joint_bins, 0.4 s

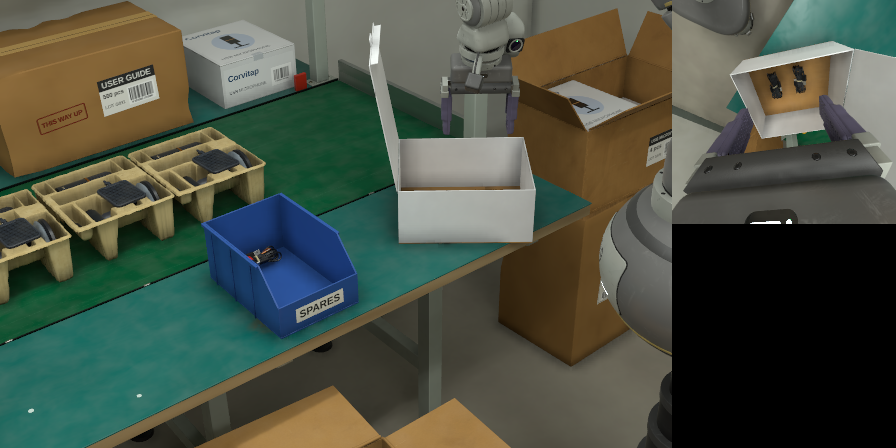R joints 25 35 -18 120 12 21 35, 353 -298 216, 2 -14 -99, 100 9 1, 94. Torso joints 203. Camera 326 1181 916, 16 -84 -52, -99 -16 -5

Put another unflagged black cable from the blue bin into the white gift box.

127 126 128 130 128 128 128 254 128
